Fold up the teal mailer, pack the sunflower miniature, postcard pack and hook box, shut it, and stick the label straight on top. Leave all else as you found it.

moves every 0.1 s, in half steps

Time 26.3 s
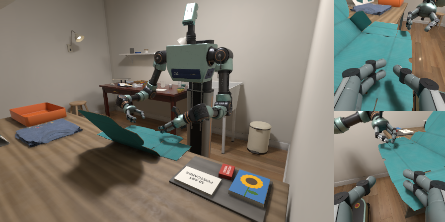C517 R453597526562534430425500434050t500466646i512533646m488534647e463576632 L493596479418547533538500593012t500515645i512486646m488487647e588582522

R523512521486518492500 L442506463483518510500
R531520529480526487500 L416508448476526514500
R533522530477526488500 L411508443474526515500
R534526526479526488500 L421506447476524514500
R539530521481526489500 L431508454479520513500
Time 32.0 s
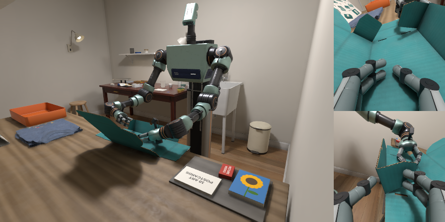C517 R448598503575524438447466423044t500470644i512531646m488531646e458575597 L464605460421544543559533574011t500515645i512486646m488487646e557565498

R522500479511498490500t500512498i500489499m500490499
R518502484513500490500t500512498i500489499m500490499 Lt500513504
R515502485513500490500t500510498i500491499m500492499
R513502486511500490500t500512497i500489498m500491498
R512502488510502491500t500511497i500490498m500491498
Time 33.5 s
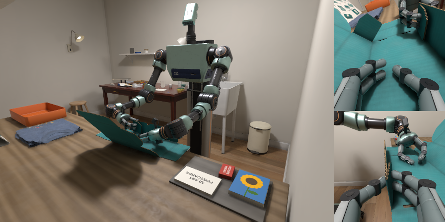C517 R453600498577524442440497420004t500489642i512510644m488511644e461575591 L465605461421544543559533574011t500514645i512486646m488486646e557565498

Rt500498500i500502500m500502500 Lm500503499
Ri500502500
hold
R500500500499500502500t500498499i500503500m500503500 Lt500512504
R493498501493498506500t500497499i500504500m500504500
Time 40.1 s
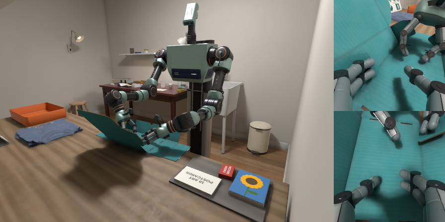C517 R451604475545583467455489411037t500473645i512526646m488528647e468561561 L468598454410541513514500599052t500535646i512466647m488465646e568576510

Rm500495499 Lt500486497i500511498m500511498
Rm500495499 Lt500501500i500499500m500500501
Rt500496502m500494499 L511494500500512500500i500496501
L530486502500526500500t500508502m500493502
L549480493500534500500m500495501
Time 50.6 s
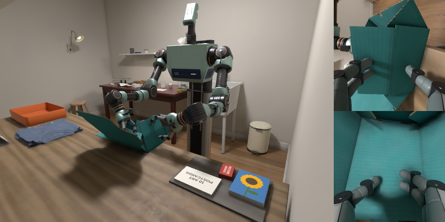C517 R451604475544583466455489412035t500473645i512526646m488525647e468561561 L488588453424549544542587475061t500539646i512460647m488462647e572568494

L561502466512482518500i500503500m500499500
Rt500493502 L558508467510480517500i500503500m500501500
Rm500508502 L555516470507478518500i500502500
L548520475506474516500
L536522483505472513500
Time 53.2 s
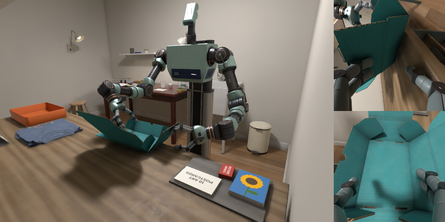C517 R447585477558572462452493413114t500432645i512561647m488566646e459558563 L508595442404524512524597497060t500539646i512463647m488462647e604574504

R461458513483504449500t500494501
R465474511483504449500t500497500i500505500
R470490509483506455500t500499500
R473500506483508460500
R480514506486512468500
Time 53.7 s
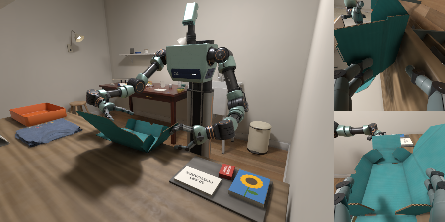C517 R438579479580534451447502415126t500425645i512574647m488574647e445549565 L508595442404524512524597497060t500539646i512463647m488462647e604574504

R488526508490516478500
R497528512495512487500
R506520516498502495500
R515512520499496497500
R517510525499492497500t500501501i500499500m500499500
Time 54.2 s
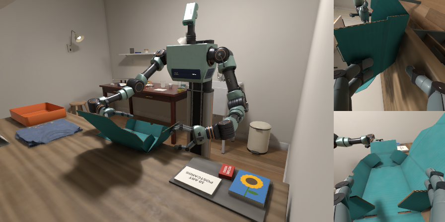C517 R437584481580521444442505419126t500425645i512574647m488575647e445552569 L508595442404524512524597497060t500539646i512463647m488462647e604574504

R516512527495490498500 L499498502
R517518525490490502500t500503500i500498500m500497500
R513518519489494504500t500502501m500498501
R508514512492498503500t500506502i500496502m500495502
R504510506497500503500t500511504i500491503m500491503
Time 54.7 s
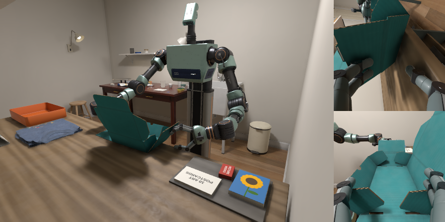C517 R440587486583518447447495415126t500427646i512572647m488572647e446555571 L508595442404524512524597497060t500539646i512463647m488462647e603574504

R503508503t500518504i500487504m500486504
R501508503t500516503i500488503m500488503
R501508503500498500500m500491502
R502508501499498502500t500506500i500495500m500494500
R502506501499500502500t500504500i500496500m500496500
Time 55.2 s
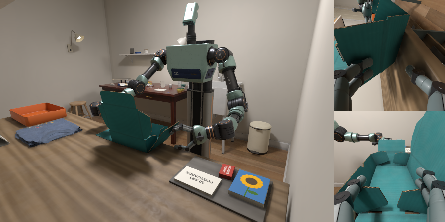C517 R440588486583518448448494415094t500447650i512558651m488557651e446553570 L508595442404524512524597497060t500539646i512463647m488462647e603574504

R501506503t500504499i500495499m500496499
R501506503499502502500t500505498i500495499m500495499
R501506503t500506498i500494499m500494499
R501506503499500502500t500507497i500494498m500493498
R500506500499500502500t500507498i500493498m500493498
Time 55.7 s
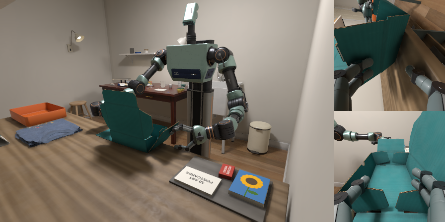C517 R440588486583519447447493415077t500455648i512549650m488549650e446554570 L508595442404524512524597497060t500539646i512463647m488462647e603574504

R502506501498502504500t500507498i500492498m500492498
R502506501498502504500t500509498i500491498m500491498
R501508503498500504500t500511497i500489498m500489498
R500508500498500504500t500516496i500484497m500484497
R500506500497502503500t500516496i500484497m500484497
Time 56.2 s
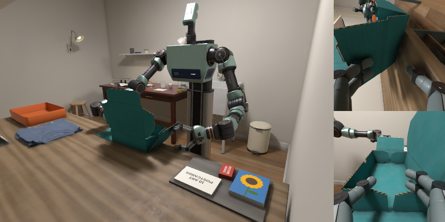C517 R439590485581520446447489416048t500469644i512534646m488535646e446554570 L508595442404524512524597497060t500539646i512463647m488462647e603574504

R502506501496500505500t500514497i500485498m500485498
R502506501493500506500t500511498i500488499m500487499
R502506501493500506500t500509499i500490499m500488499
R501506503493500506500t500507499i500492499m500490499
R501506503t500501501i500497500m500494500
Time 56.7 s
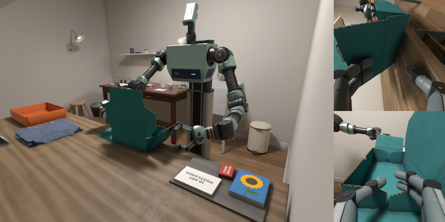C517 R439591484580520444447481417013t500487641i512516644m488519645e446554570 L508595442404524512524597497060t500539646i512463647m488462647e603574504

R503504503499500502500t500496502i500502501m500499500
Rt500492503i500505502m500501501
Rt500491503i500506502m500503501
Rt500490503i500505501m500504501
R502504505i500504501 L489490506499510497500
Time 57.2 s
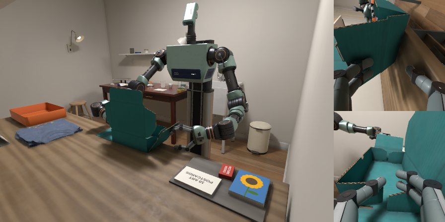C517 R439591484580521444447480418019t500485643i512520646m488520646e446555571 L508595442404524512524597497060t500539646i512463647m488462647e603574504

R499504508501498498500t500491503 L473476512499524493500
Ri500502500 L460470515498534490500
Ri500502500m500502500 L458472516499536488500
L457474518497534488500
L455478522493534486500i500499500
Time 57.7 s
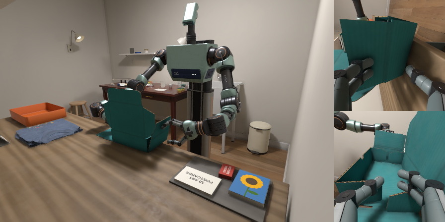C517 R438590484581520444448480417024t500482644i512523646m488522646e445553570 L498589446413532538530595487060t500539646i512463646m488462647e587570494

L454484525491530485500
L454488525490520483500
Rm500501501 L457498527487510479500
Rt500493502 L462506527484504473500
L470512524481500470500m500498500
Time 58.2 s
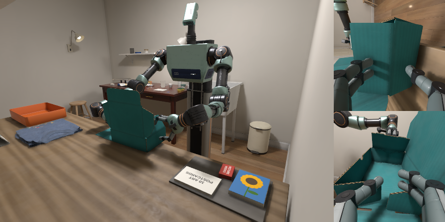C517 R438590484581520444448480417027t500480644i512524646m488524646e445553570 L487588452428552547543586472060t500539646i512462646m488463646e571566492

Rt500495501 L477516516479500469500
L482524512479500469500
L484532511479500469500t500498499i500502500m500501500
L490534509481500470500t500496499i500503500m500503500
L493530506479500469500t500494499i500505500m500505500
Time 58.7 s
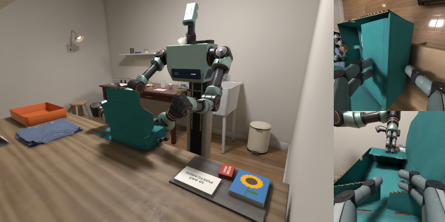C517 R438590484581520444448480417028t500479645i512524646m488524647e445553570 L483595455447577535565563458058t500537645i512462646m488462646e560566498

L496524505479498469500t500494500i500505500m500505500
L498518504479498469500i500505500m500505500
L498516504478500466500
L499514502478500466500t500496500i500506500m500506500
L501512503479500469500t500496499m500506499
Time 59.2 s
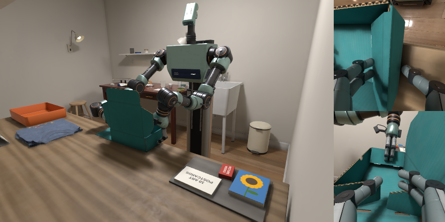C517 R438590484581520444448480417027t500479644i512524646m488524647e445553570 L482601455472594518579533448048t500531645i512466646m488466646e548564504

L502512501479500469500t500496499i500506499m500506499
L502512501481500470500t500496499i500506499m500506499
L500510500482500472500t500496499i500506499m500506500
L503508499488500482500t500495500i500506500m500506500
L505504498497500497500t500495500i500506500m500506500
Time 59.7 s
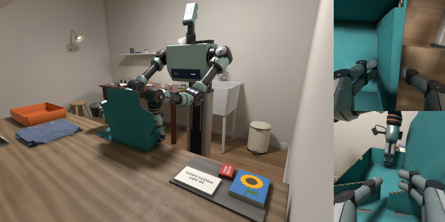C517 R438590484581520444448479417027t500479644i512524646m488523647e445553570 L483604455497600503584504445035t500525644i512472646m488473646e539560510

L508502497503500508500t500494499i500507499m500507499
L509498495508500512500t500493499i500508499m500508499
L511498494510500513500t500493498i500509498m500509498
L512496492509498515500t500494498i500509498m500509498
L512496492510498517500t500494498i500510498m500510498
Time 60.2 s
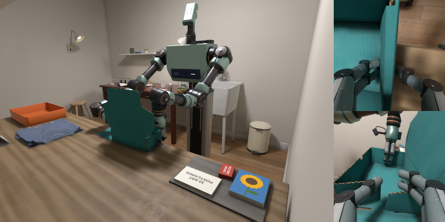C517 R438590484581520444448480417027t500479644i512524646m488523647e445553570 L484604455487599509583516446023t500517643i512477646m488477646e544562508

L510496493510500517500t500493498i500510498m500510498
L510496493511500516500t500493498i500511498m500511498
L510496493511500516500t500492498i500512497m500512497
L509496495511500516500t500491497i500513496m500514496
L506496496509500515500t500489496i500514495m500515495
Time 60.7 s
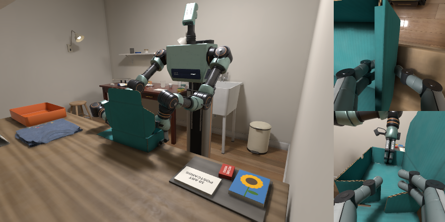C517 R438590484581520444448480417027t500479644i512524646m488523647e445553570 L485604454473594518579533449021t500516643i512478647m488478647e551565504

L506496496508500512500t500488496i500515495m500515495
L506496496508500512500m500516495
L505496498506500511500t500488495i500516494m500517494
hold
Lt500487495i500517494m500517494
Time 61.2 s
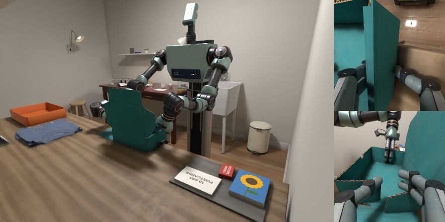C517 R438590484581520444448480417027t500479644i512524646m488523647e445553570 L486603453465591523576542450015t500514642i512481646m488481646e555566502

Lt500486495
L501496498t500485494m500516493
L500496500500500500500t500487495i500512496m500513495
L496496505492500488500t500496498i500504499m500504499
L491496509485500476500t500502500i500498500m500498500
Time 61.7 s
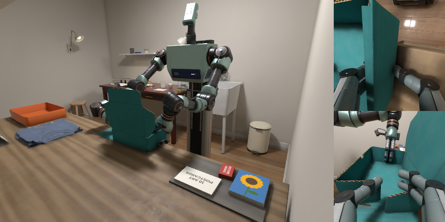C517 R438590484581520444448480417027t500479644i512524646m488523647e445553570 L486603453469593521578538450012t500513643i512484645m488484645e553565502

L488496512480502471500t500503499i500496500m500496500
L485498513479502469500t500503499i500495500m500495500
L485500513481502470500i500495501m500495501
L488500512483500475500t500505502i500501501m500501501
L492500508490500487500t500504502m500503501
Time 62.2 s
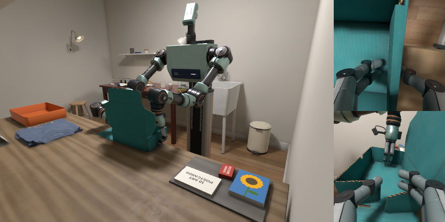C517 R438590484581520444448480417028t500479644i512524646m488523647e445553570 L484604455495600504583507445025t500522644i512479646m488479646e541561510

L498502504t500503502i500504501
L505502498504500506500i500504500m500505500
L508500497510500513500i500505500m500505500
L509496495511500516500i500505500m500505500
L509496495511500516500i500505500m500505500
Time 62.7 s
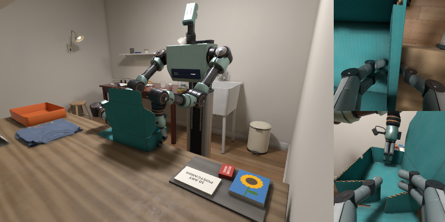C517 R438590484581520444448480417028t500479644i512524646m488523647e445553570 L485604455489599508583514445022t500525646i512486647m488486647e543562508

L508498497511500516500i500505500m500505500
L509498495511500516500i500505500m500505500
L509498495511500516500t500496499i500503499m500502499
L511498496509500515500t500487496i500510496m500509496
L511498496509500515500t500477490i500518491m500517491
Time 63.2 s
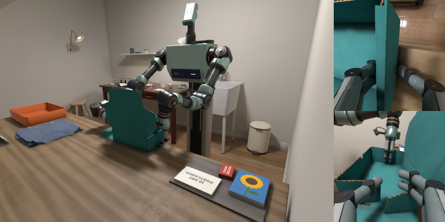C517 R438590485581520444448480417028t500479644i512524646m488523647e445553570 L486603454475595517579531447015t500521645i512489647m488489647e550565504

L506498496510500513500t500472486i500523488m500523488
L506500496509500510500i500523487
L505498498507500510500t500478489i500520489m500520490
L505498498503500508500t500479490i500521489
Lm500521489
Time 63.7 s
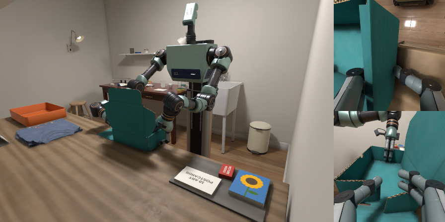C517 R438590485581520444448480417028t500478644i512524646m488523647e445553570 L487603454465591523576542449004t500513642i512493645m488493645e555566502

L503498499502500501500i500522488
hold
hold
L498496504490500487500t500484493i500518491m500518491
L492496508481500474500t500494498i500507497m500507497
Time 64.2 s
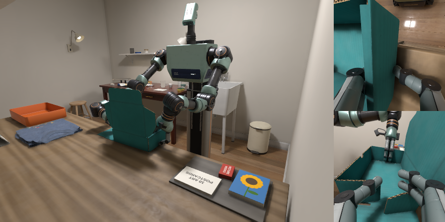C517 R438590484581520444448480417028t500478645i512524646m488523647e445553570 L487603454469593521577538449004t500514642i512493646m488493645e553566502

L488496512479500469500t500501500i500499500m500499500
L485498513479500469500t500501499i500497500m500497500
L484500512482500472500t500501499i500495500m500495500
L488500512486500478500t500500501i500502500m500501500
L494500508490500487500t500487496i500511496m500511496
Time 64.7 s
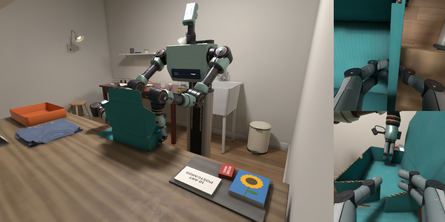C517 R438590484581520444448480417028t500478645i512524646m488523647e445553570 L485604455494600504583507445013t500520644i512490645m488490645e541562510

L499500502497500497500t500475489i500520491m500520491
L503500499504500506500t500472486i500520490m500520490
L506498496509500515500t500474487i500519490m500518491
L509496495511500516500
L509496495511500516500i500520489m500519490
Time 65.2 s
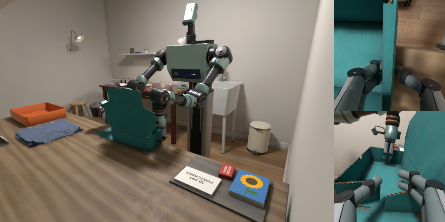C517 R438590485581520444448480417028t500478645i512524646m488523647e445553570 L485604455488599508583514445003t500515643i512494645m488495645e544563509

L511498496511500516500t500477488i500521488m500520489
L511498494511500516500m500521488
L511498494511500516500
L509498495509500515500
L509498495510500513500
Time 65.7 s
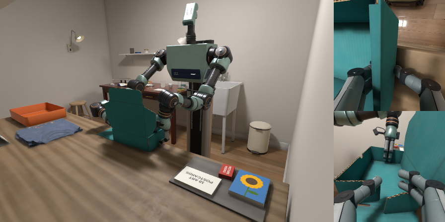C517 R438590485581520444448479417029t500478645i512524646m488523647e445553570 L486603454474595517579531447003t500514643i512494646m488494645e551565505

L508498497508500512500
L508498497508500512500i500523486m500522487
L508498497509500510500
L505498498506500507500t500479490m500523487
hold
